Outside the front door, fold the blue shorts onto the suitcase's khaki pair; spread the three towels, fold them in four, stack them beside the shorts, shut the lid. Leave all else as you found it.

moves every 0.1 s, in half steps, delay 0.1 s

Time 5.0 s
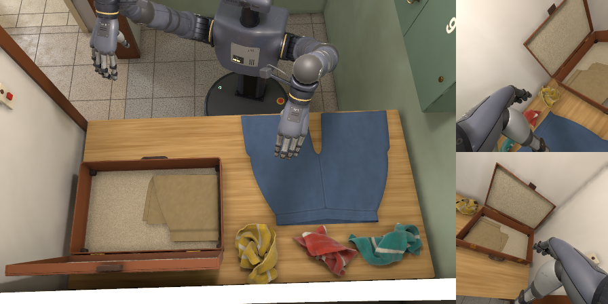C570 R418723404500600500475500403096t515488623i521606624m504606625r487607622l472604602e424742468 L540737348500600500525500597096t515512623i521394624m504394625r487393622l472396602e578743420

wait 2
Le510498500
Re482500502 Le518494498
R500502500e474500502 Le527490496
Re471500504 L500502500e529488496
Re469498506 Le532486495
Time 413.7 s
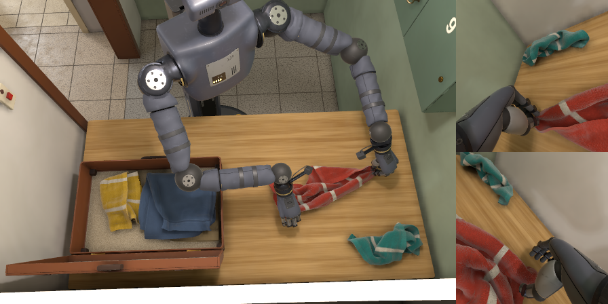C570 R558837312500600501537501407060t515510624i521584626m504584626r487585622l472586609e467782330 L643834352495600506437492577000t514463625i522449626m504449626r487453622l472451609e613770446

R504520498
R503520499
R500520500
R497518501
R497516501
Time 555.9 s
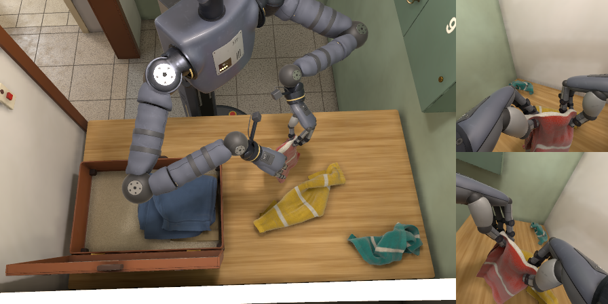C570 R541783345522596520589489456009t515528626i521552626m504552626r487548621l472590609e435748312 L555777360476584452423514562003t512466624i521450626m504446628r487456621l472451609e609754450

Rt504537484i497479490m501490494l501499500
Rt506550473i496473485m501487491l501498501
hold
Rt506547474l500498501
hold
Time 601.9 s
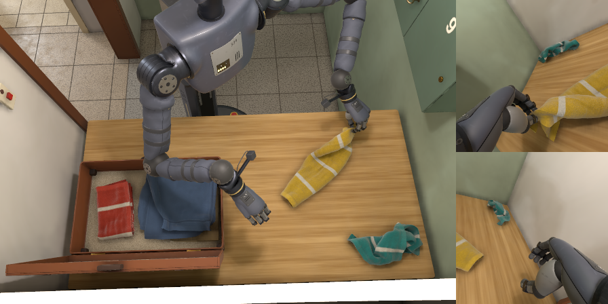C570 R524792307517599497569486429043t515518624i521576625m504576625r488577622l472579609e436793346 L621820392512598485433519572000t513457624i523442626m504442628r488451622l473449610e611742489

R494500498501500498500 L477436470492502502500
R495500497 L479436471492502502500
R495500497501498498500 L477436470492502502500
R495500497 L477436470491502503500
R493500496501500498500 L477436470489502502500
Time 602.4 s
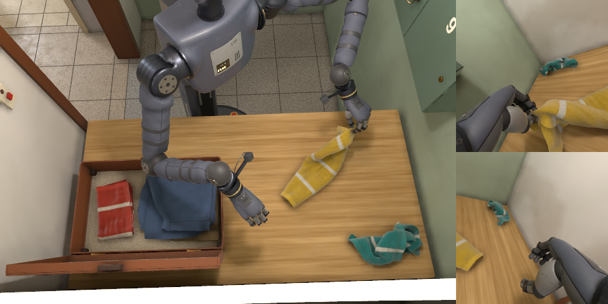C570 R523792306518598499569486429043t515518624i521576625m504576625r488577622l472579609e435793346 L615803384510597478433523571000t514457624i523442626m504442628r488451622l473449610e612738488

R493500496504500498500 L477436470490502500500
R495502497 L475436469490504500500
R495502497502500497500 L474438470489504502500e506482487
R495502497503498495500 L474438470486504503500
R495500497503498495500 L473438472487506501500
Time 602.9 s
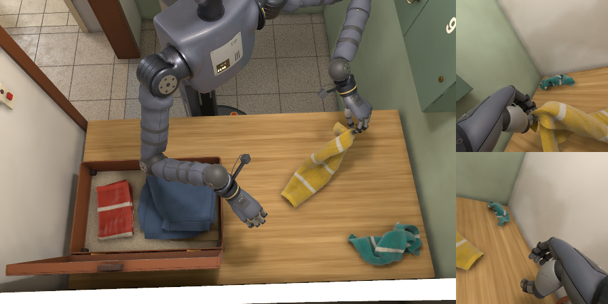C570 R522792305520598501569486429043t515518624i521576625m504576625r488577622l472579609e433793347 L609786376508595468435529570000t514457624i523442626m504441628r488451622l473449610e614735485

R495502497505498496500 L475436473487506501500
R496502495505498496500 L473438472486506503500
R496502495503500495500 L473438472486506503500
R495502497503500495500 L473438472487504501500
R495502497505498496500 L473438472487504501500e506484477
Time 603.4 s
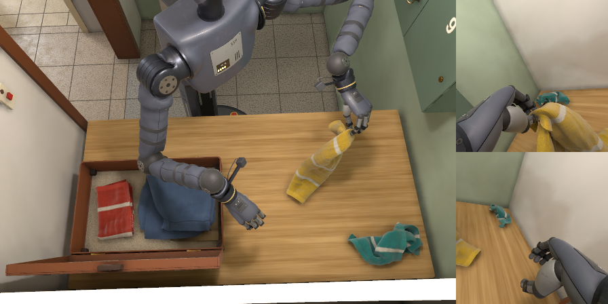C570 R521792304524597505570486430043t515518624i521576625m504576625r488577622l472579609e431793348 L601769368505590457438537569000t514456624i523442626m504441628r488451622l473449610e615732481

R496500495 L473436472486506500500e504480476
R496502495502498497500 L473438472486506500500m501519490
R496502495503498495500 L473438472486506503500
R495502497506498494500 L475438473486506503500
R495502497506498494500 L475436473487506501500
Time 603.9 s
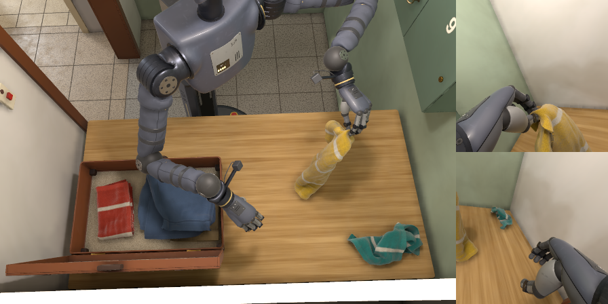C570 R520793303528596509570486430043t515518624i521576625m504576625r488577622l472579609e430793348 L594752360502584446441545567000t516456624i523442626m509441628r488451622l473449610e616728475

R495504497505498496500 L475436473487508501500
R496506495506498494500 L476436474484508502500e500482478
R496506495506498494500 L475436476484508502500e500480478
R497504498504498493500 L475436476487508501500e499480473
R497504498504498493500 L475436476487508501500e499482473
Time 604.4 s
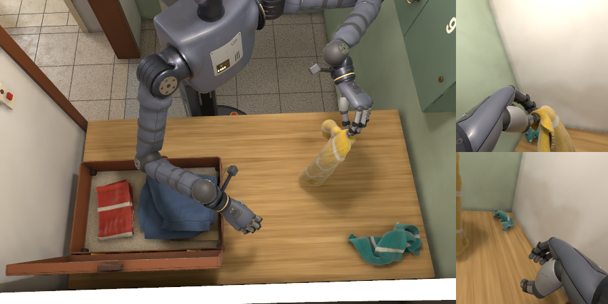C570 R519794302532594515571487431043t515518624i521576625m504576625r488577622l472579609e428793349 L587734352497576436445552565000t516456624i523442626m509441628r488451622l473449610e616724468

R497506498506498494500 L475436476484508502500e500486476
R497506498506498494500 L475434476484508502500e498482474
R497504498506498494500 L478438475487508501500
R498502496505500496500 L482450480490508500500
R498502496502500497500 L487462487492506502500
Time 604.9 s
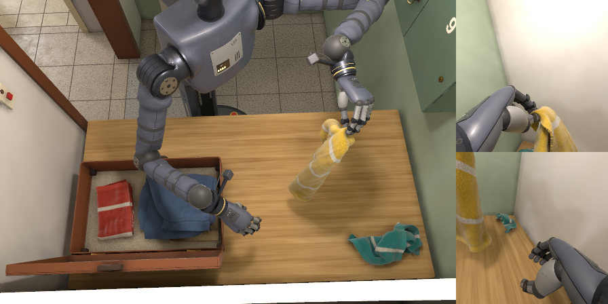C570 R518795301537591520572486432043t515518624i521576625m504576625r488577622l472579609e427794350 L580717345491568427449559562000t517456624i523442626m509441628r488451622l473449610e616719461

L494480494494502501500
R501500503501498498500
L499500502
hold
hold
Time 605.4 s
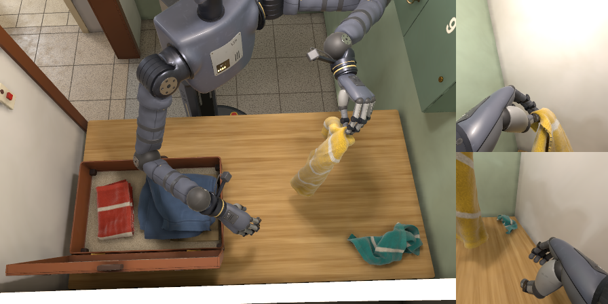C570 R518795301539590522572486432043t515518624i521576625m504576625r488577622l472579609e427794351 L579712343489565425450562561000t517456624i523442626m509441628r488451622l473449610e616718459

hold
hold
hold
hold
hold
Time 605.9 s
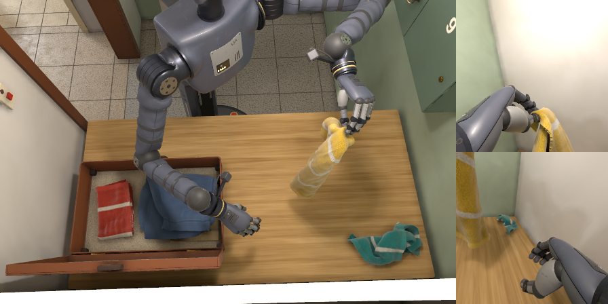C570 R518795301538590522572486432043t515518624i521576625m504576625r488577622l472579609e427794351 L578712343489565425450562561000t517456624i523442626m509441628r488451622l473449610e616718459

hold
hold
hold
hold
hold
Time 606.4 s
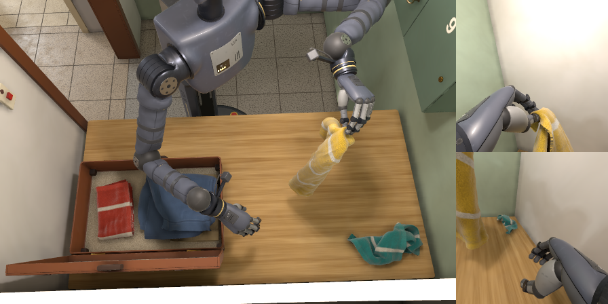C570 R518795301538590522572486432043t515518624i521576625m504576625r488577622l472579609e427794351 L578712343489565425450561561000t517456624i523442626m509441628r488451622l473449610e616718459

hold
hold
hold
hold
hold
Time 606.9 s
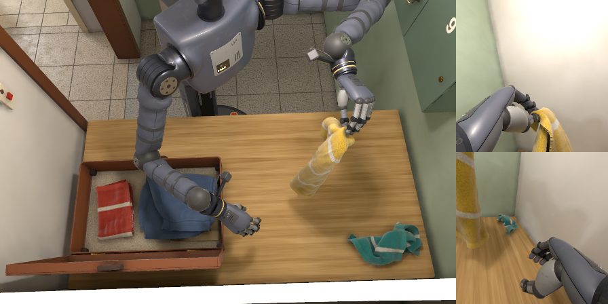C570 R518795301538590522572486432043t515518624i521576625m504576625r488577622l472579609e427794351 L578712343489565425450561561000t517456624i523442626m509441628r488451622l473449610e616718459

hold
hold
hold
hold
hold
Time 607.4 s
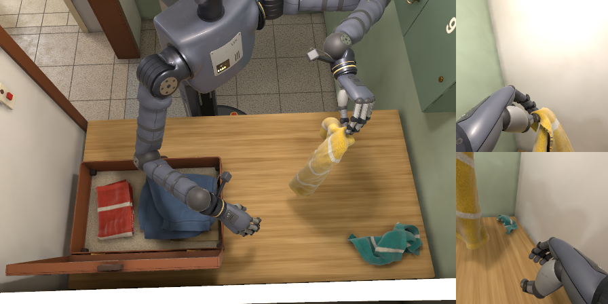C570 R518795301538590522572486432043t515518624i521576625m504576625r488577622l472579609e427794351 L578712343489565425450562561000t517456624i523442626m509441628r488451622l473449610e616718459

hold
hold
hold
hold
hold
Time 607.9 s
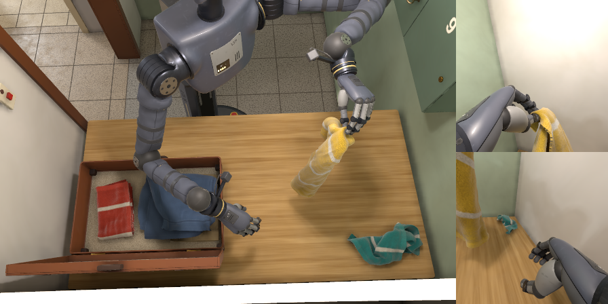C570 R518795301538590522572486432043t515518624i521576625m504576625r488577622l472579609e427794351 L578712343489565425450561561000t517456624i523442626m509441628r488451622l473449610e616718459

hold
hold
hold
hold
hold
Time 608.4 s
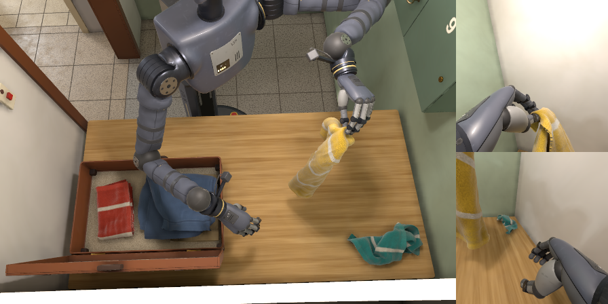C570 R518795301538590522572486432043t515518624i521576625m504576625r488577622l472579609e427794351 L578712343489565425450561561000t517456624i523442626m509441628r488451622l473449610e616718459

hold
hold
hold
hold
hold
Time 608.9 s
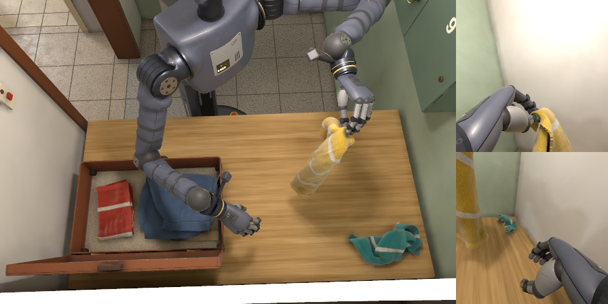C570 R518795301538590522572486432043t515518624i521576625m504576625r488577622l472579609e427794351 L578712343489565425450561561000t517456624i523442626m509441628r488451622l473449610e616718459

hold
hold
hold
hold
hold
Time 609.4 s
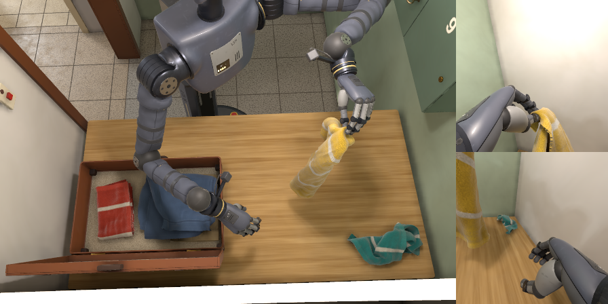C570 R518795301538590522572486432043t515518624i521576625m504576625r488577622l472579609e427794351 L578712343489565425450562561000t517456624i523442626m509441628r488451622l473449610e616718459

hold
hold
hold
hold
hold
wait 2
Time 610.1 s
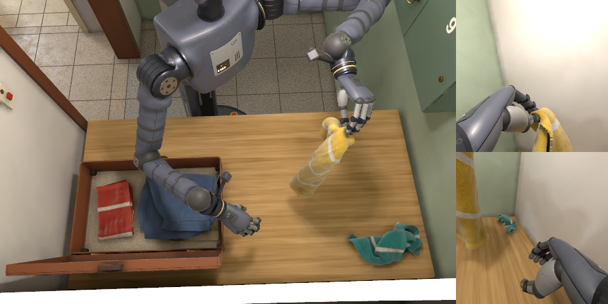C570 R518795301538590522572486432043t515518624i521576625m504576625r488577622l472579609e427794351 L578712343489565425450561561000t517456624i523442626m509441628r488451622l473449610e616718459

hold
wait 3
Re475480483
Re446456466
Re435440456
Re441436455
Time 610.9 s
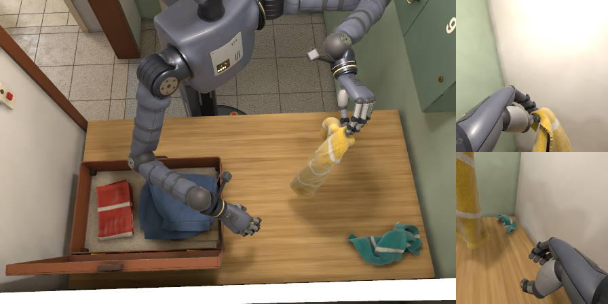C570 R518795301538590522572486432043t515518624i521576625m504576625r488577622l472579609e421789347 L579712343489565425450562561000t517456624i523442626m509441628r488451622l473449610e616718459

Re450432456
Re458430459
Re464428461
Re471430464
Re478432468
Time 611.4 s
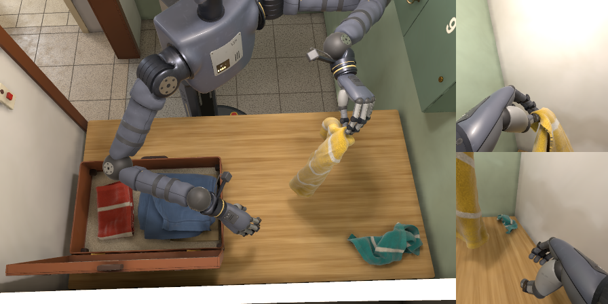C570 R518796301538590522572486432043t515518624i521576625m504576625r488577622l472579609e408771336 L579712343489565425450562561000t517456624i523442626m509441628r488451622l473449610e616718459

Re486436471
Re488440475
Re494446477
Re496450481
Re500456483
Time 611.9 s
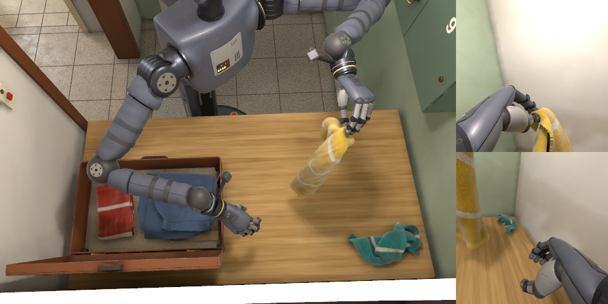C570 R518796301538590522572486432043t515518624i521576625m504576625r488577622l472579609e404754328 L578712343489565425450562561000t517456624i523442626m509441628r488451622l473449610e616718459

Re500460486
R500500500e503460485
Re503466488
Re502468489
Re504472491
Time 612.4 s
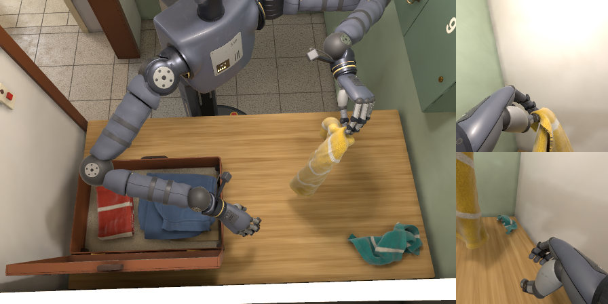C570 R518795301539590522572486432043t515518624i521576625m504576625r488577622l472579609e404744324 L578712343489565425450562561000t517456624i523442626m509441628r488451622l473449610e616718459

Re503474492
Re506474492
Re506474492
hold
hold
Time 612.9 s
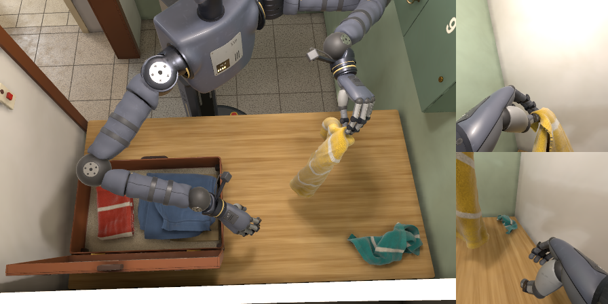C570 R518796301539590522572486432043t515518624i521576625m504576625r488577622l472579609e405736322 L578712343489565425450562561000t517456624i523442626m509441628r488451622l473449610e616718459

hold
hold
R503500507501506498500t500496500i500504500m500504500r500504500l500504500 L501500498500496500500
R508500513504512498500 L502502497502490501500
R514500519506518494500 L503502492502484504500
R516502523507522493500 L504502491502480504500
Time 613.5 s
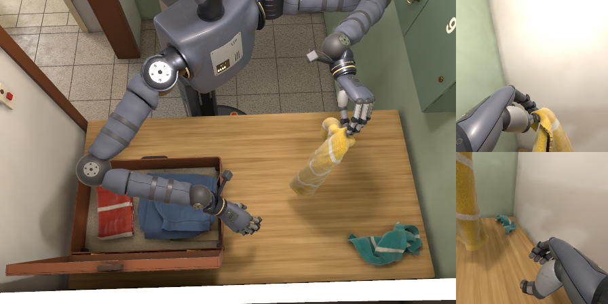C570 R519795302540589522569486429049t515515624i521579625m504579625r488580622l472582609e405737322 L579712343491566425447561559000t517456624i523442626m509441628r488451622l473449610e616718457

R518502524507524490500 L504504491502478504500
R519500525507524490500 L504504491504478505500
R518500527508524491500e512518496 L505504489504478505500
R518500527508524491500 L505504489502478504500
R519500525508524488500 L505506489502478504500
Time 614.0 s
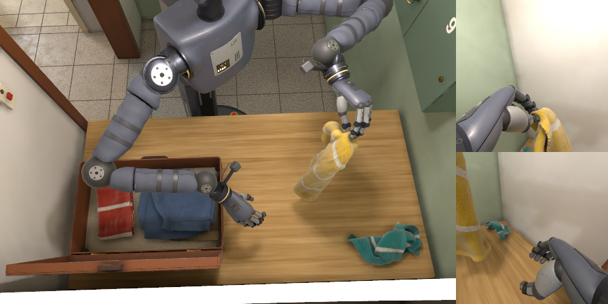C570 R524796309551584518551487415051t515514624i521580625m504580625r488581622l472582609e408742322 L581713340503568426434557549000t516456624i523442626m509441628r488451622l473449610e614716447

R519502525509524490500 L504506491504478505500e487482462
R519502525508524491500 L504504491504478505500
R518500527508524491500 L504502491502478504500
R518500527508524491500 L505504489505478503500
R521502526506524492500 L505506489505478503500
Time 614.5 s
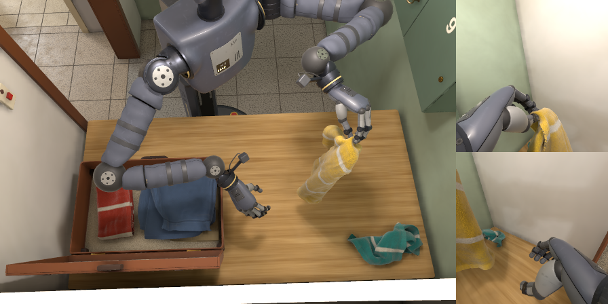C570 R529796315562578511529490405051t515514624i521580625m504580625r488581622l472582609e413751321 L582715337515570430423552536000t516456624i523442626m509441628r488451622l473449610e611712437

R525502527504524491500 L504506491502478504500
R528502526504526491500 L503504492499478504500
R530504527502526489500 L502504494499478504500
R531504528501524488500 L502506494501480506500
R531504528501524488500e563552514 L502506494501480506500
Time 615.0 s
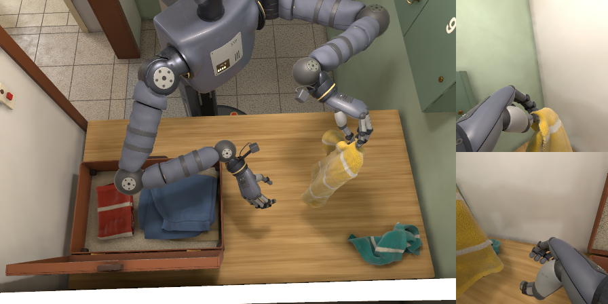C570 R536796322570571498505493400051t515514624i521580625m504580625r488581622l472582609e425764322 L584716335526572436415548520000t515456624i523442626m509440628r488451622l473449610e606711427

R533504527500524490500e568550517 L502506494501478506500e480490469
R534504528500524490500e569550523 L501504491499478504500
R534504528501526488500e570548528 L501504491499478504500
R533504527501526488500 L502506494501480506500e477486473
R534504528501524491500 L502506494501480506500e477476477
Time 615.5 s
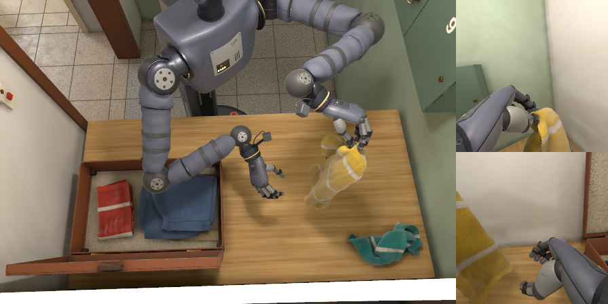C570 R545797329575564482481494402051t515514624i521580625m504580625r488581622l472582609e443778328 L585718333534574442410544503000t515455623i523442626m510440628r488451622l473449610e601709418

R534504528501524491500e565546546 L502504494499480504500e476470479
R534504528500524490500e560554562 L502504494499478504500e475470480
R534504528501524488500e557552570 L500506493501478506500e472464481
R533504527501524488500e554542570 L500506493501480506500e471460485
R526502522500520490500e545530559 L502502494499484504500e476466489
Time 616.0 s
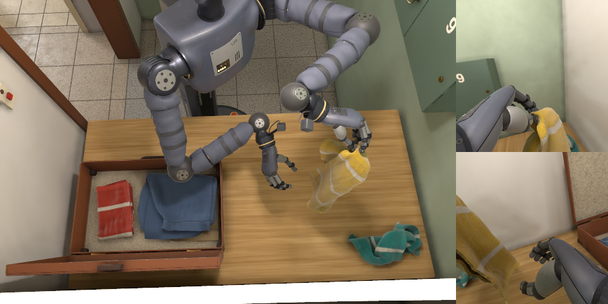C570 R555798335574557465459497409051t515514624i521580625m504580625r488581622l472582609e460790342 L586720331541576450409540485000t515455623i523442626m510440628r488451622l473449610e594702413

R518502517499514494500e531520543 L502502497501488503500e481478492
R509500508499508497500
R503500502 L498500499
hold
R500500500
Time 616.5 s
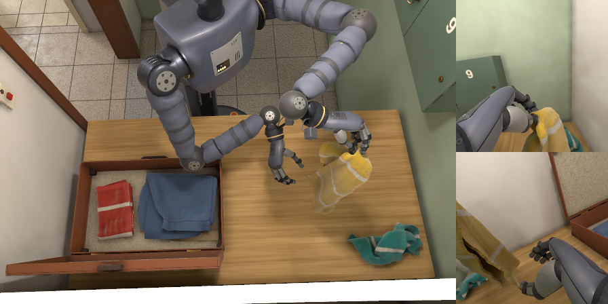C570 R559798339572553456448500414051t515514624i521580625m504580625r488581622l472582609e467795351 L586721331544577454410538477000t515455623i523442626m510440628r488451622l473449610e590697411

hold
hold
hold
hold
hold
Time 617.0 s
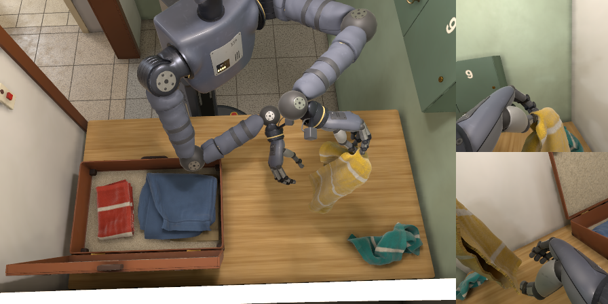C570 R559798339573553456449500414051t515514624i521580625m504580625r488581622l472582609e467795351 L586721331544577454410538477000t515455623i523442626m510440628r488451622l473449610e590697411

hold
hold
hold
hold
hold
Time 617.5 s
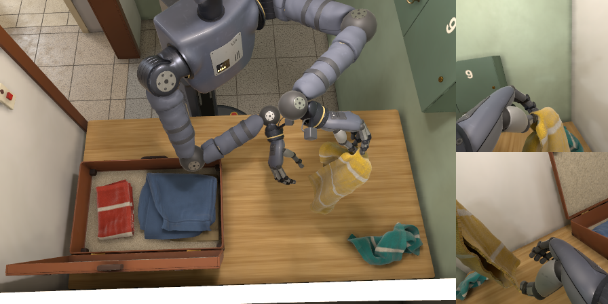C570 R559798339573553456449500414051t515514624i521580625m504580625r488581622l472582609e467795351 L586721331544577454410538477000t515455623i523442626m510440628r488451622l473449610e590697411

hold
hold
hold
hold
hold
hold
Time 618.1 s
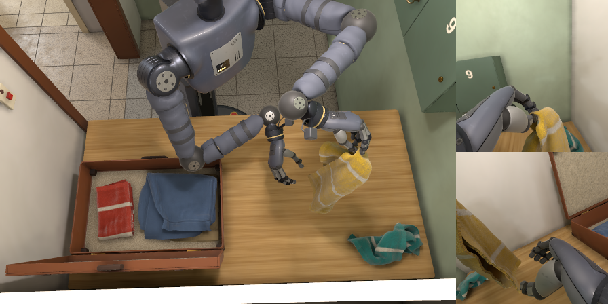C570 R559798339573553456449500414051t515514624i521580625m504580625r488581622l472582609e467795351 L586721331544577454410538477000t515455623i523442626m510440628r488451622l473449610e590697411

hold
R506502502502502501500e508504513
R514504505502506501500e518508527
R523504508501510503500e529512539
R528506509501510503500
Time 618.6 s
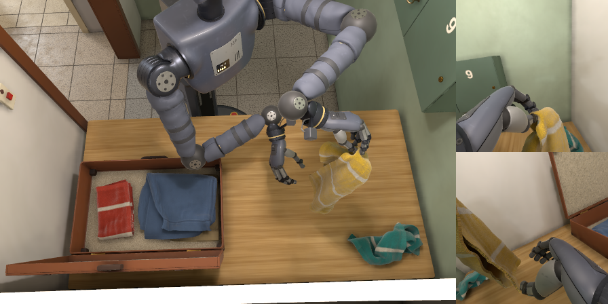C570 R560798339571554455447500415051t515514624i521580625m504580625r488581622l472582609e469796354 L586721330544577454410538477000t515455623i523442626m510440628r488451622l473449610e590696411

R529510507502510504500
R527510503503510502500
R521510497502506501500
R517512492
R517512490
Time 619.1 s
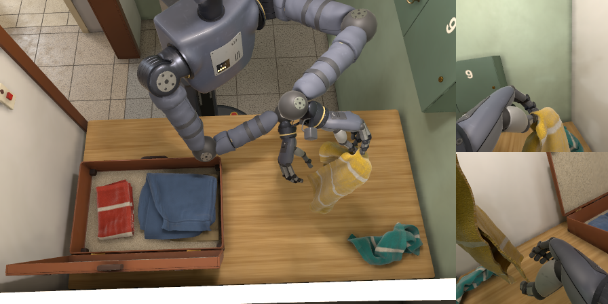C570 R567801340566556450440500420051t515514624i521580625m504580625r488581622l472582609e478796361 L586721331544577454410538477000t515455623i523442626m510440628r488451622l473449610e590697411

R517512490
R515512488
R515514488
R513512492
R509506494
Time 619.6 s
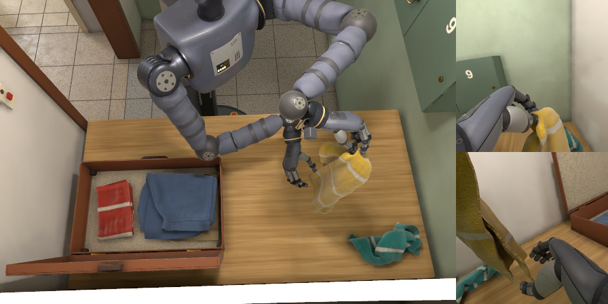C570 R572805337566556450440500420051t515514624i521580625m504580625r488581622l472582609e480795362 L586721331544577454410538477000t515455623i523442626m510440628r488451622l473449610e590697411

R504502498
hold
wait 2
Rt500506500i500496500m500495500r500495500l500495500
hold
Rt500506500i500496500m500495500r500495500l500495500
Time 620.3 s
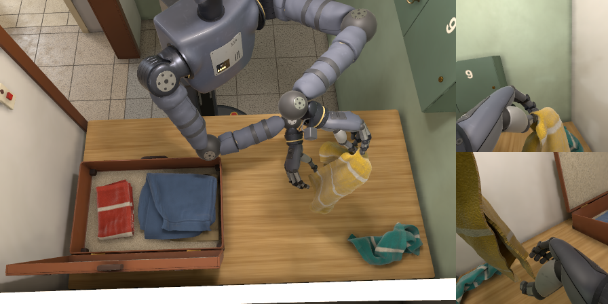C570 R573805336566556450440500420049t515515624i521579625m504579625r488580622l472581609e481795362 L586721331544577454410538477000t515455623i523442626m510440628r488451622l473449610e590697411

Rt500504500i500496500m500495500r500495500l500495500
Rt500504500i500496500m500495500r500495500l500495500
Rt500504500i500496500m500495500r500495500l500495500
Rt500504500i500496500m500495500r500495500l500495500
Rt500504500i500497500m500495500r500495500l500495500
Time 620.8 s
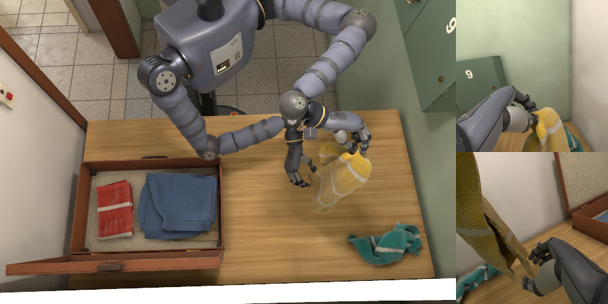C570 R573805336566556450440500420034t515522625i521572625m504571625r488571622l472573609e481795362 L586721331544577454410538477000t515455623i523442626m510440628r488451622l473449610e590697411

R500500500t500505500i500496500m500495500r500495500l500495500
Rt500505500m500495500r500495500l501495500
Rt500505500i500497501m500495500r500495500l501495500
Rt500505500i500497501m500495500r500495500l500495500
Rt500505500i500496500m500495500r500495500l500495500
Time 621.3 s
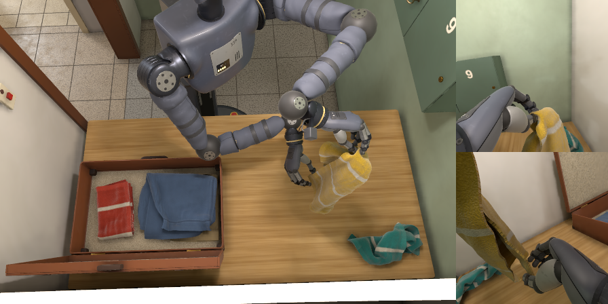C570 R573806336566556450440500420021t515529625i521567625m504563625r488564622l473565609e481795362 L586721331544577454410538477000t515455623i523442626m510440628r488451622l473449610e590697411

Rt500505500i500493500m500495500r500495500l500495500
Rt500505500i500493500m500495500r500495500l500495500
Rt500505500i500494500m500495500r500495500l500495500
Rt499505500i500493500m500495500r500495500l500495500
Rt499505500i500493500m500495500r500495500l500495500
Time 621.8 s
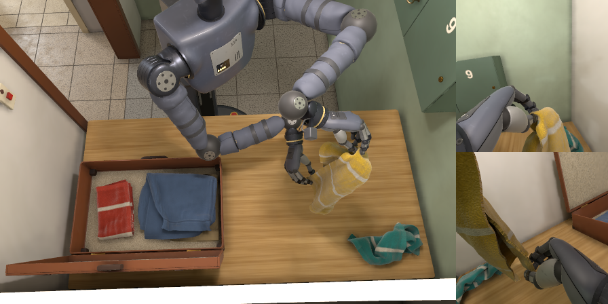C570 R573806336566556450440500420006t516536625i521559626m504555625r488556622l472557609e481795362 L586721331544577454410538477000t515455623i523442626m510440628r488451622l473449610e590697411

Rt500506500i500493500m500495500r500495500l500495500
Rt500507499i500492498m500494499r500495500l500495500
Rt500509499i500492498m500494499r500495500
Rt502521492i499487495m501494496
Rt505538481i498478490m501489493
